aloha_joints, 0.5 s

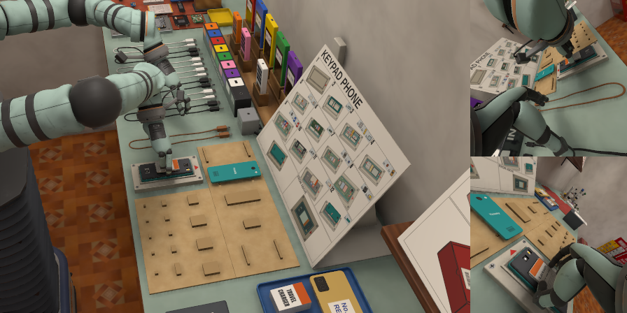R joints 122 42 -109 97 -127 119 -55, 543 -153 30, 7 -2 -100, 0 -100 2, 18, tips 14 18 91, 14 59 92, 6 38 53. L joints 85 48 -52 98 97 -79 32, 583 37 70, 0 0 -100, -57 82 0, 81, tips 13 10 103, 18 -89 104, 3 -90 105. Torso joints 126. Base. Camera 431 -1106 922, 21 71 -67, 97 -25 4
[1.480, 0.834, -0.907, 1.713, 1.698, -1.373, 0.566, 1.00, 0.013, 0.010, 0.103, 0.018, -0.089, 0.104, 0.003, -0.090, 0.105, 2.128, 0.731, -1.895, 1.690, -2.213, 2.080, -0.959, 0.22, 0.014, 0.018, 0.091, 0.014, 0.059, 0.092, 0.006, 0.038, 0.053, 0.126, 0.000, 0.000, 0.000]

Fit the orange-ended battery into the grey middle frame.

[1.480, 0.834, -0.907, 1.713, 1.698, -1.373, 0.566, 1.00, 0.013, 0.010, 0.103, 0.018, -0.089, 0.104, 0.003, -0.090, 0.105, 2.119, 0.735, -1.893, 1.703, -2.228, 2.068, -0.933, 0.04, 0.014, 0.030, 0.087, 0.016, 0.047, 0.087, 0.006, 0.038, 0.053, 0.126, 0.000, 0.000, 0.000]
